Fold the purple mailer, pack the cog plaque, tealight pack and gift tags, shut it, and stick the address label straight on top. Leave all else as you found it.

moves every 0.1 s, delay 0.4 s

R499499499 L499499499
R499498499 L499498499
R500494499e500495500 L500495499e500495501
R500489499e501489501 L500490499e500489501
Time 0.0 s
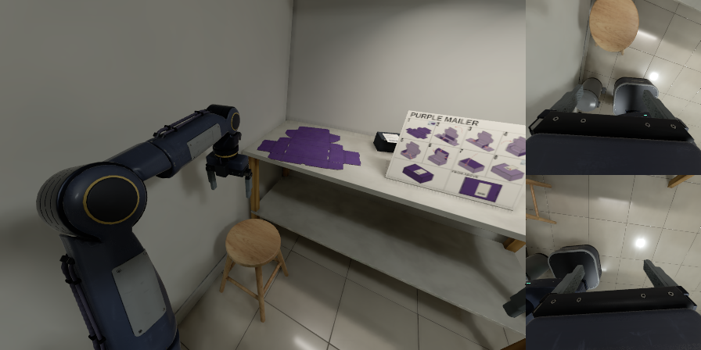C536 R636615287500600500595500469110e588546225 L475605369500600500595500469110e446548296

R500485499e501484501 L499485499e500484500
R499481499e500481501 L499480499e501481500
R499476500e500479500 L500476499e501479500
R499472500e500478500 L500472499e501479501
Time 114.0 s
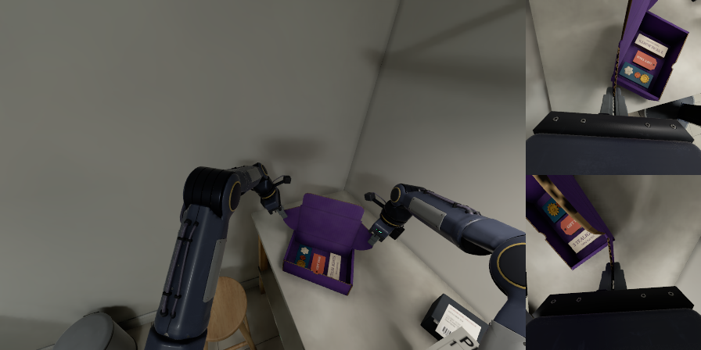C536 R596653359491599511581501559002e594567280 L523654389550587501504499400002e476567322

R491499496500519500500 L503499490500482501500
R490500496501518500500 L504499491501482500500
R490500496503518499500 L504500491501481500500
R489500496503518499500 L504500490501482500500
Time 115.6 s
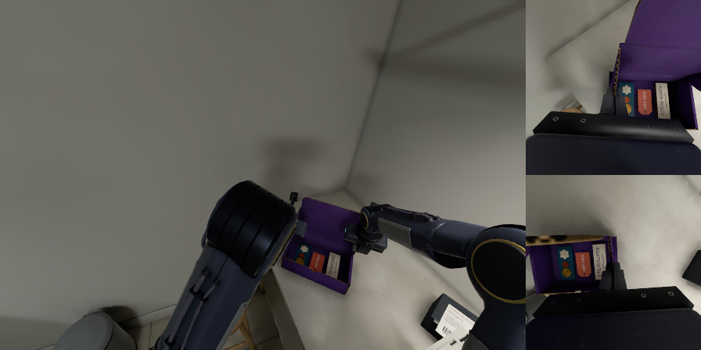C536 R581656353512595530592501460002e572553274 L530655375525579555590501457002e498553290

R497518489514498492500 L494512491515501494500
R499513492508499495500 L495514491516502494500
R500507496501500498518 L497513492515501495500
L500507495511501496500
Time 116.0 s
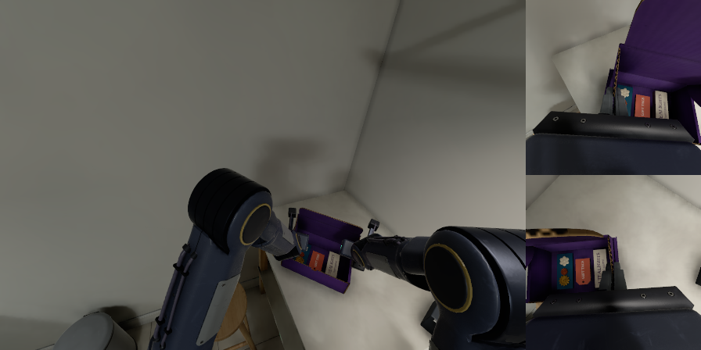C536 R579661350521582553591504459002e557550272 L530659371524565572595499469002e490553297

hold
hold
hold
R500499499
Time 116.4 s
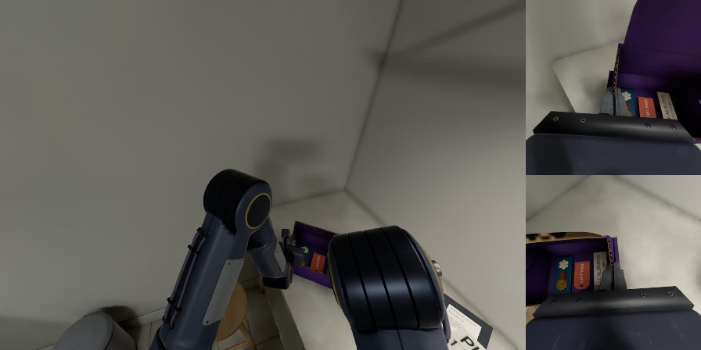C536 R578664348526573564592502461004e533558277 L528665368531547583594498466002e491561310

hold
hold
hold
R494482485
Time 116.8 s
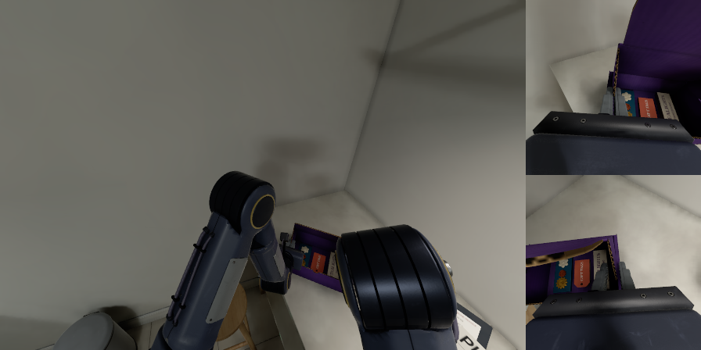C536 R578665348525574562592502461020e535557277 L528665368532545584594498465002e492563312

R489466472
R489458468499496499500
R495461473496492498500
R503467482493487497500
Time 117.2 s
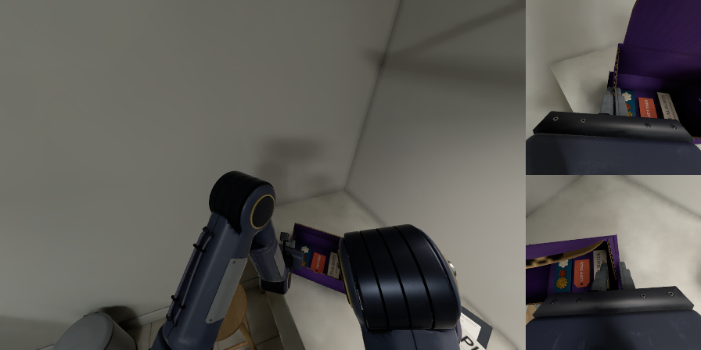C536 R578664347525575562592502461020e535557276 L528665367532545583594498465002e492563311

R509474490492484497500 L500499499501499500500
R512475493492483496500
R512475493492483496536
R511475493492483496500
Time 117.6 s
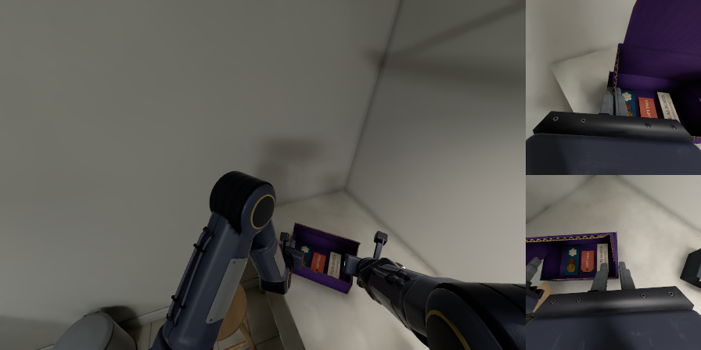C536 R575648336521576561595499468020e543544255 L528665368532545584594498465002e493563312

R510475494492483496500
R507477497491483496500
R504481502491483497500
R500487511492483497500
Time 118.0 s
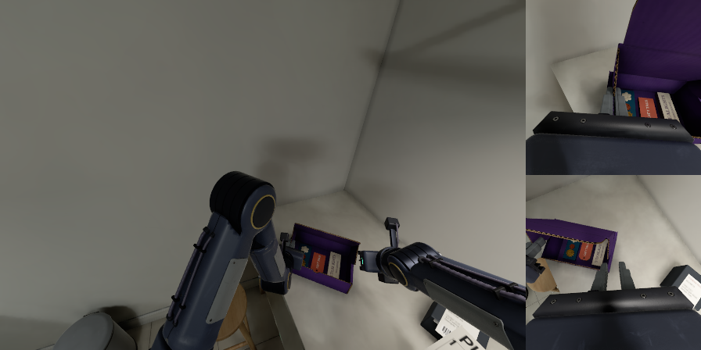C536 R580638333511582556599491493020e572541239 L528665368532544584594498466002e492563312

R496492519492483496500
R493494523492483496500
R493494524492483496500
R494494523492483497500
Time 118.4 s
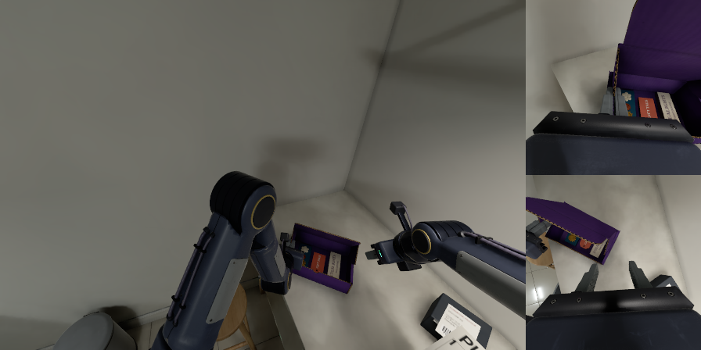C536 R583629333503588546597487519056e580543234 L528665368532544584594498466002e492563312

R494494523492483497500
R494494523492483496500
R494494523492483496500
R494494522492483496500
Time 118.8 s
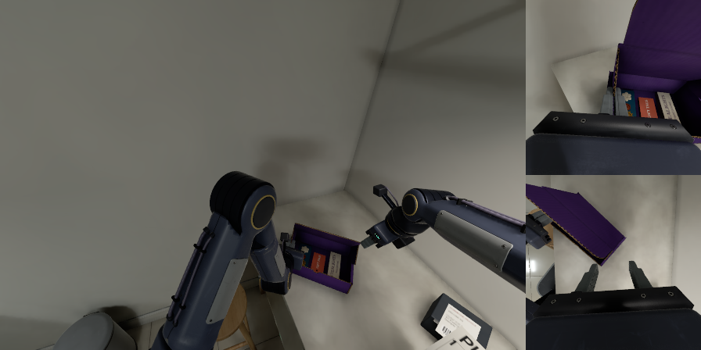C536 R580626343498593536589486544056e577544246 L528665367532545584594498466002e492563311

R492495522492483496500
R487502518492483497500
R480509515492483497500
R475513512492483496500
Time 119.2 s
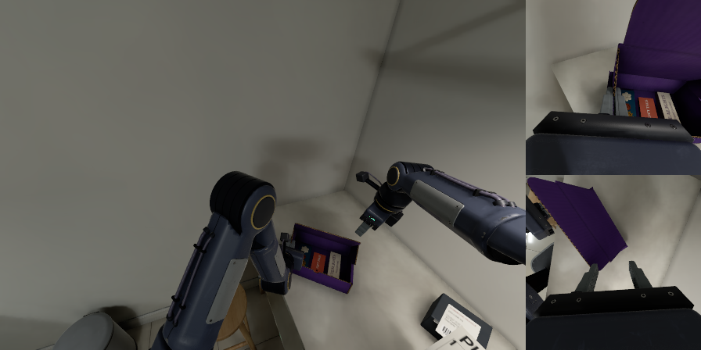C536 R578624353495597523574488567056e575548261 L528665367532544584594498466002e492563311

R471516510493484496500
R467521505494486497500
R465524500495489498500
R475521492
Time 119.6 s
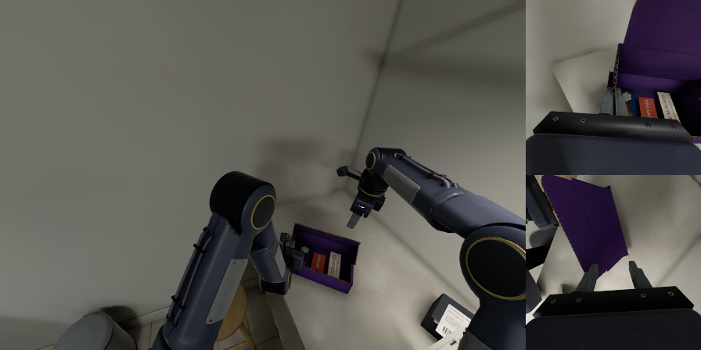C536 R572626360496599509554494584056e572554276 L528665367531545584594498466002e492563311

R488516488
R494516487500500500500
R496519490
R497522494
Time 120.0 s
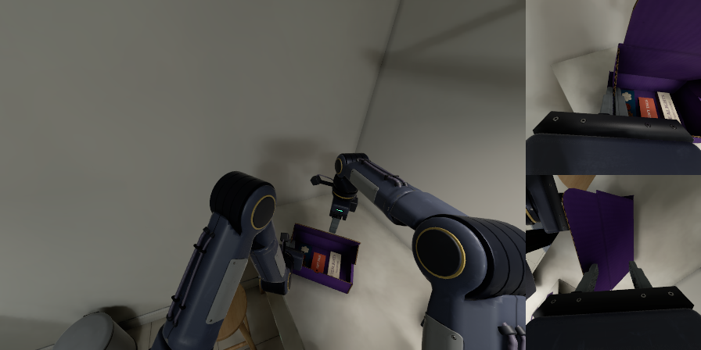C536 R558635362500600500537500593056e566560285 L528665367531545584594498466002e493563311

R499523497500500500480 L500498500
R501523502501500500500
R503521506502501500472
R504518507506501498500
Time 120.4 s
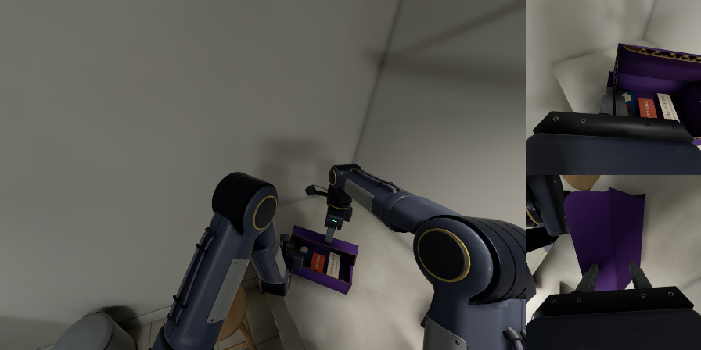C536 R556641358500600499537501593056e565559284 L528665367531544584594498466002e493564312

R503518505510501496482
R503516503513501494500
R503515502514501494500
R503513502515501494500
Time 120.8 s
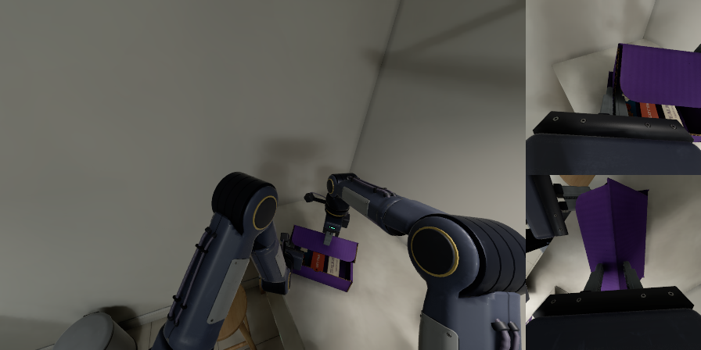C536 R556648359500600501537499593032e565561286 L528666368530544584594499467002e493563311

R503511503515501494500
R502509501509500496500
hold
hold
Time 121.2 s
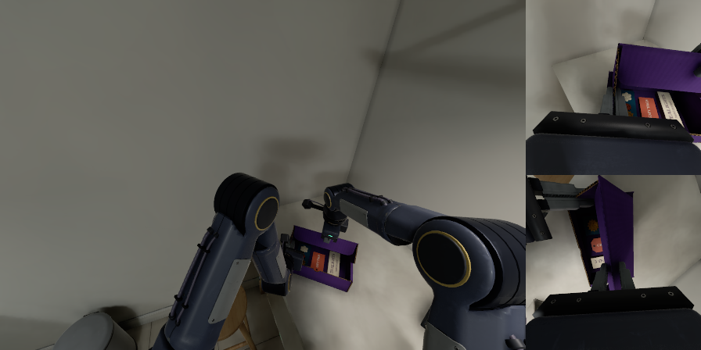C536 R557651362509597522536476590020e563557282 L528666368530544585594499467002e494564312

R501506499499501501500
L501497498501501499514
R501505498
hold
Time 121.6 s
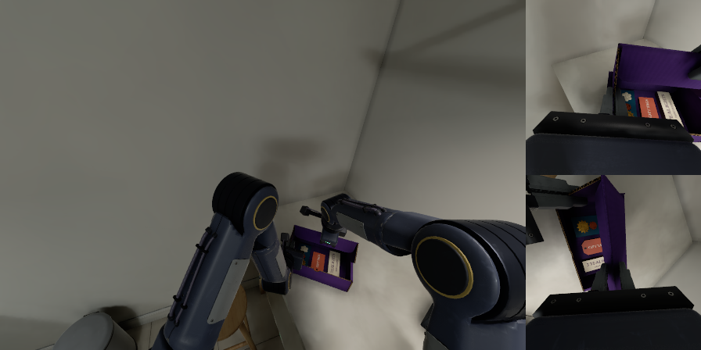C536 R558652363513593534533464587020e559554278 L528666368530544584594499467002e494563311

R501505498
hold
hold
L498500496
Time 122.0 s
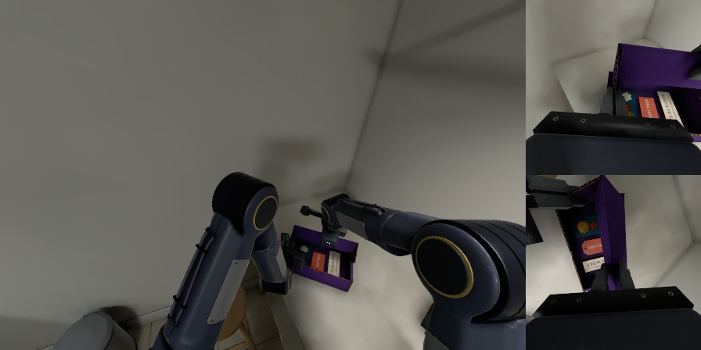C536 R558652363513593533534464587020e559554278 L528665368530544584594499467003e494563311

L493492483500499500500
R501503499501501500494 L487483469500498500500
R499504496506499498500 L481479465500498500500
R497505493511497495500e480493490 L475480470500498500500
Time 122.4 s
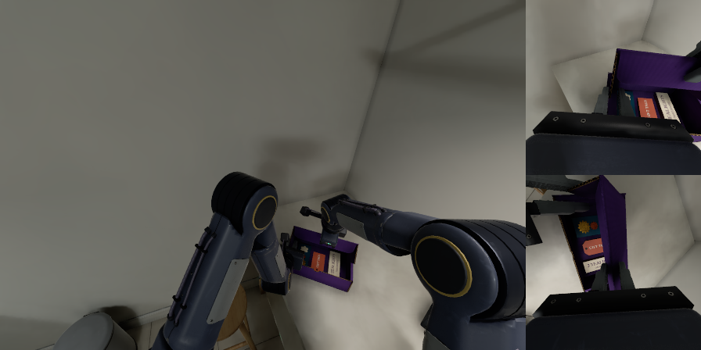C536 R558653363513594533534465587020e559554279 L528665368531543584594498466016e493563312

R495509489513498494500e467493488 L466485487
R494512487514499495503e455497490 L458490504
R494516486514500495500e444504493 L455494515
R495517487512500495506e435514495 L459495515
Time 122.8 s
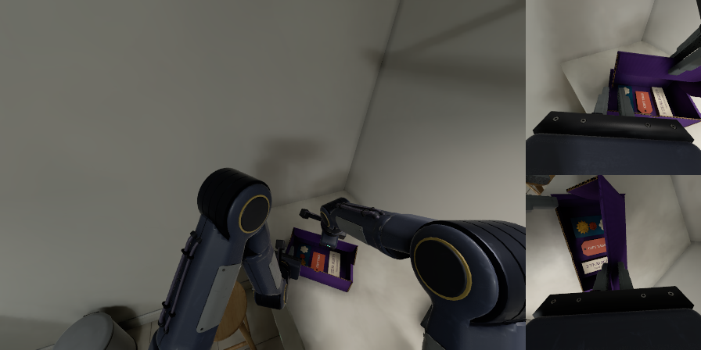C536 R557654362514591538532459586015e558554278 L522658356530544585595498468016e490557305

R496518488511500496500 L473496509
R497517490511501496512 L490498502
R498519490511501496500
R499518492509500496511
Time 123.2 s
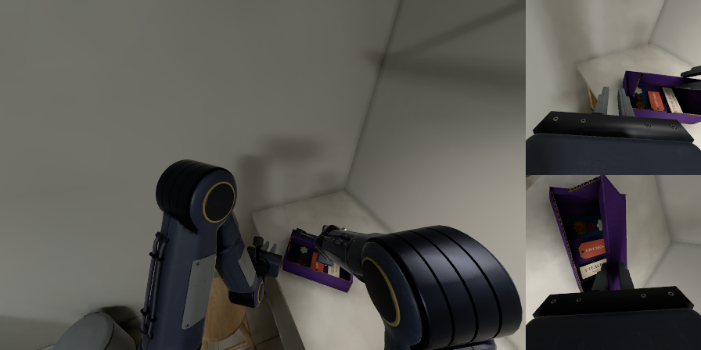C536 R555659357520581556527441576023e541553273 L506655358529544585595498469016e477553304

R499513492499500500500
R499509492488500505505
R499506491483500507500
R498505491482500507505
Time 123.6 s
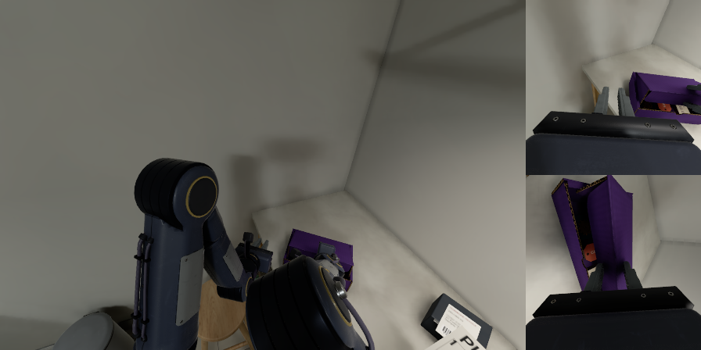C536 R554667353524570568523428566043e511566271 L501654359529544585595498469016e470551305

R497503492482500507500
R498501493482500507500
R498501493482500507500
R498502493481500507500
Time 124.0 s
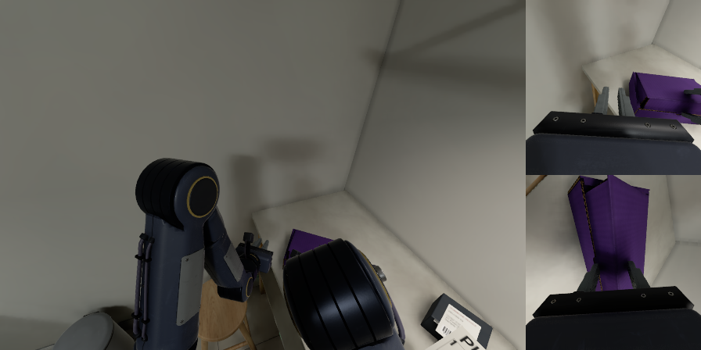C536 R553671350520581556527441576057e521561274 L501654359529544585595498469016e470552305

R498505494481500507500
R498508495481500508500
R499512496482500508500
R499514497483500507500
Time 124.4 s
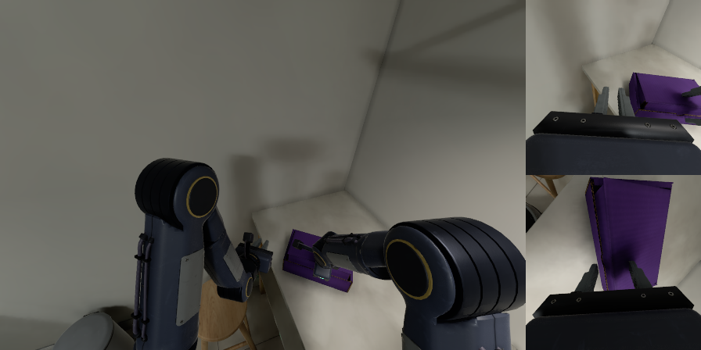C536 R552671347512594533532465588057e551555279 L501654359529544585595498469016e470551304

R499510498489500504500
hold
hold
R500500499 L501490501505505502508
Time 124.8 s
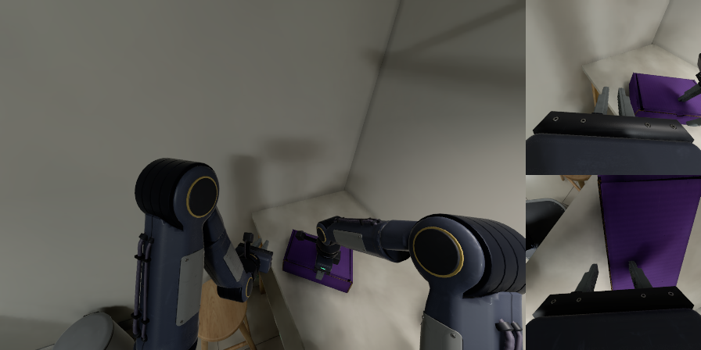C536 R551674346502600507534493594056e566561286 L501654359529544585595498469016e470551304

R500498499 L502481503511510504500
R500496499 L503477503514513505500
R500491499 L504477503514513505500
R503475500 L506479501514513505500
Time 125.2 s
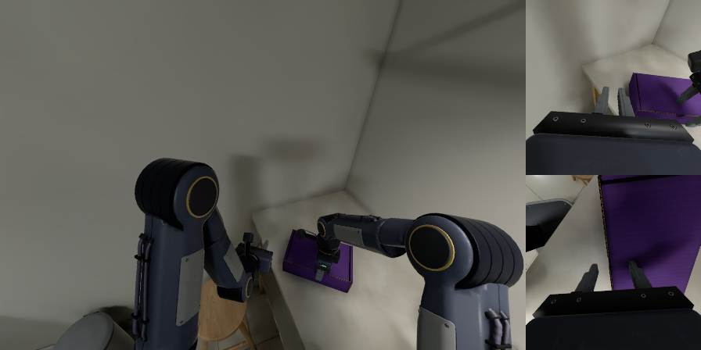C536 R551676346500600500534500594056e568565290 L501654359529543585595499468016e470551304

R508460502501500501500 L511481498514513505500
R519457504501500503500 L517484493513512505500
R529461507501500504460 L523486490514512505500
R535465509501500504460 L531490485514513505500
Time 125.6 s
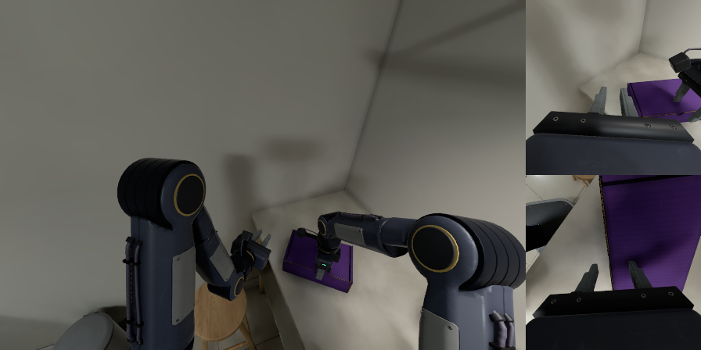C536 R551673346500600500534500594056e568564289 L503644361542529586587514452024e465550303

R536466510501500504460 L536494481514513505500
R536466510502500504500 L542497477514513505500
R536467509502500504460 L546499474514513505500
R536468509502500504464 L549501472513512505500
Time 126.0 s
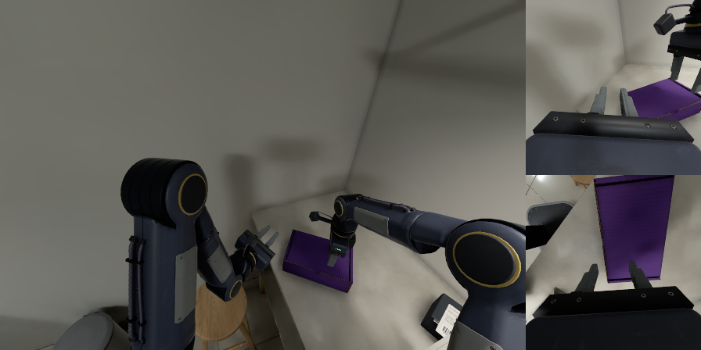C536 R560656349496600501534500594056e575559281 L510638358556516581576530442024e466551304

R535467510502500504500 L549502471513512505500
R533469509501500504500 L550503470513512505500
R528474507501500504500 L549503471512512504500
R519482505 L549503471512512504500
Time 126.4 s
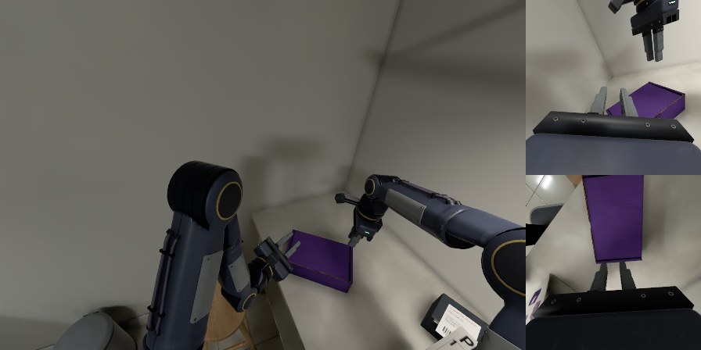C536 R575642353490599504534500594015e583558277 L529637349570506572561548437024e479555308

R510489502 L548504470513512505500
R503495500 L549504469513512505500
L549504470512512505500e529508479
L548504471513513505500
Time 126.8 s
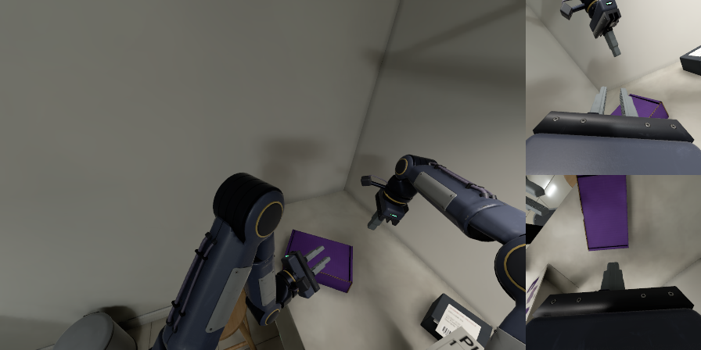C536 R589630357484599506534500594000e588560277 L550639337581500559546563438024e495561306

L546506471513513505500
L546509471513513505500
L542511474513512505500
L539514476514513506500
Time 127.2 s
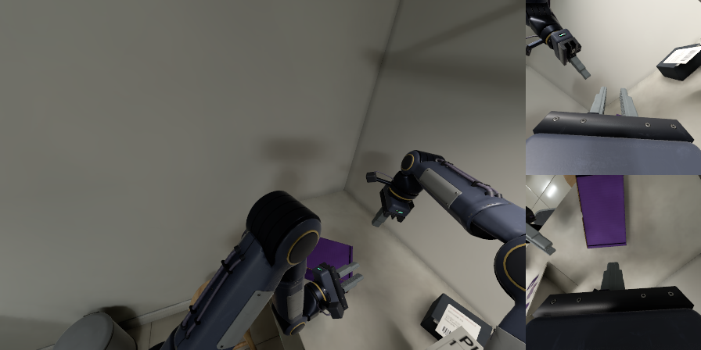C536 R590628358484599506533500594000e589561277 L572641325590496544530577444024e508565299

L535516478514513506500
L532519480513513505500
L530521482513513505500
L527523483513512505500
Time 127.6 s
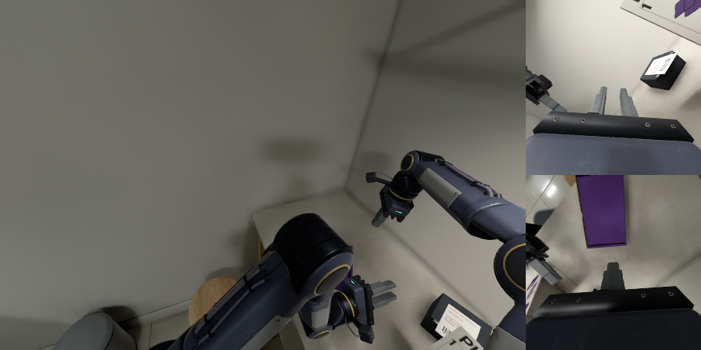C536 R590628358484599506534500594000e588561277 L591645314597497525514589457024e519570292

L525524484514512505500
L525526484514513506500
L524527486513513506500e516525490
L520530488511511505500
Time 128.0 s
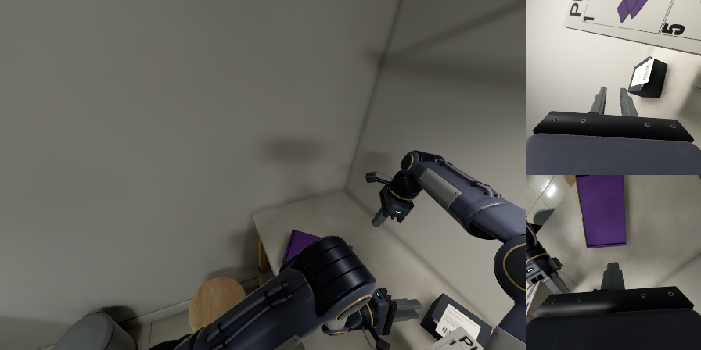C536 R590628358484599506534500594000e588561277 L606654306600501506500597474024e527577287

L515529490509508503500
L509521494506505502500
L504512497503503501500
L501504499
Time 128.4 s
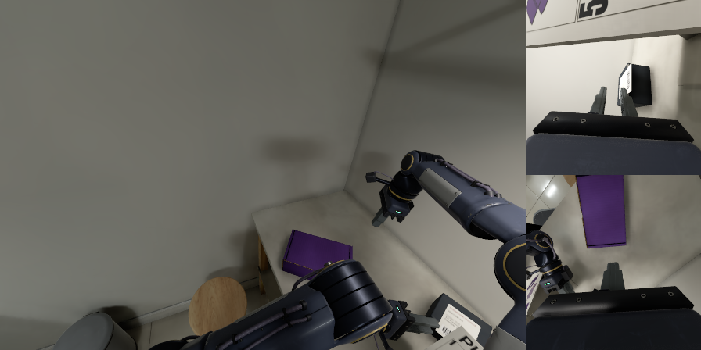C536 R590628358484599506534500594000e588561277 L617665300599510489489599494024e534587284

hold
L499499499
hold
hold
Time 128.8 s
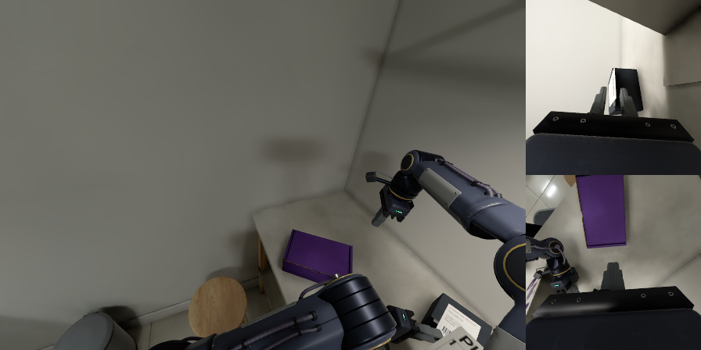C536 R590628358484599506534500594000e588561277 L621673298598514483487599502024e538595282

hold
R498499500
L499498500
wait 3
L509501498500500500496
L520502496
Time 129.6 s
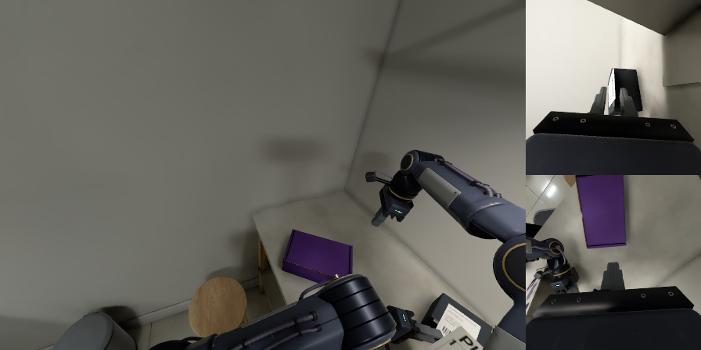C536 R590628358484599506534500594000e588561277 L621673298598514483487599502024e538596283

L524503494
L523502494
L513502496
hold
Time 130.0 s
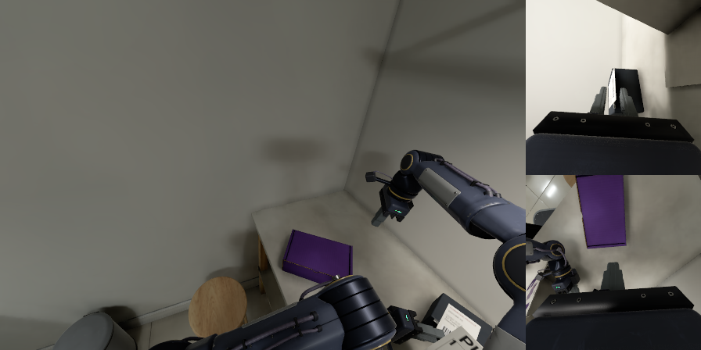C536 R590628358484599506534500594000e588561277 L624674298598514483486599502024e538596282

L499499500
L499498500500500500480
hold
hold
